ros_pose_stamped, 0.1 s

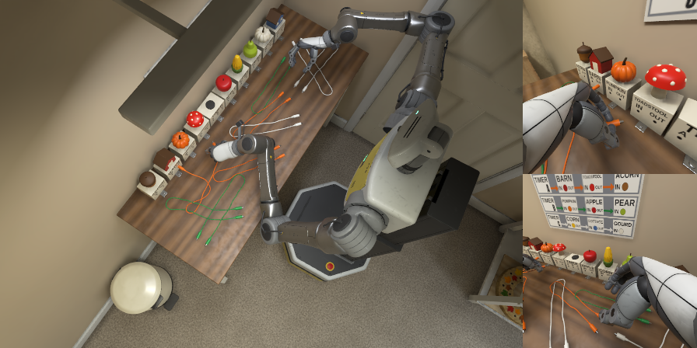R 519 -333 203, 0 54 -84, 100 0 0, 40, tips 14 23 134, 25 79 135, 6 79 135, -11 80 131. L 668 93 54, 45 -27 -85, -51 -86 0, 0, tips 18 -39 122, 20 -60 123, 7 -48 68, -11 -47 60. Base. Camera 302 523 1513, 9 -28 -96, -87 -49 6
right_pose: {position: {x: 0.5186, y: -0.3327, z: 0.2026}, orientation: {x: -0.677, y: -0.679, z: -0.199, w: 0.201}}
right_gripper: {position: 0.0396}
right_thumb: {thumb_x: 0.0140, thumb_y: 0.0229, thumb_z: 0.1342}
right_index: {index_x: 0.0247, index_y: 0.0786, index_z: 0.1352}
right_middle: {middle_x: 0.0065, middle_y: 0.0788, middle_z: 0.1352}
right_ring: {ring_x: -0.0113, ring_y: 0.0797, ring_z: 0.1314}
left_pose: {position: {x: 0.6677, y: 0.0928, z: 0.0541}, orientation: {x: 0.929, y: -0.253, z: 0.259, w: 0.072}}
left_gripper: {position: 0.0000}
left_thumb: {thumb_x: 0.0178, thumb_y: -0.0391, thumb_z: 0.1218}
left_index: {index_x: 0.0201, index_y: -0.0596, index_z: 0.1229}
left_middle: {middle_x: 0.0071, middle_y: -0.0484, middle_z: 0.0677}
left_ring: {ring_x: -0.0109, ring_y: -0.0471, ring_z: 0.0601}
base: {forward: 0.0000, left: 0.0000, turn_left: 0.000}

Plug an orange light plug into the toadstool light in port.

right_pose: {position: {x: 0.5185, y: -0.3327, z: 0.2025}, orientation: {x: -0.677, y: -0.679, z: -0.200, w: 0.201}}
right_gripper: {position: 0.0395}
right_thumb: {thumb_x: 0.0139, thumb_y: 0.0232, thumb_z: 0.1342}
right_index: {index_x: 0.0247, index_y: 0.0787, index_z: 0.1352}
right_middle: {middle_x: 0.0065, middle_y: 0.0792, middle_z: 0.1352}
right_ring: {ring_x: -0.0113, ring_y: 0.0795, ring_z: 0.1314}
left_pose: {position: {x: 0.6805, y: 0.0846, z: 0.0468}, orientation: {x: 0.948, y: -0.178, z: 0.260, w: 0.048}}
left_thumb: {thumb_x: 0.0203, thumb_y: -0.0619, thumb_z: 0.1117}
left_index: {index_x: 0.0234, index_y: -0.0386, index_z: 0.1098}
left_middle: {middle_x: 0.0071, middle_y: -0.0476, middle_z: 0.0683}
left_ring: {ring_x: -0.0109, ring_y: -0.0465, ring_z: 0.0604}
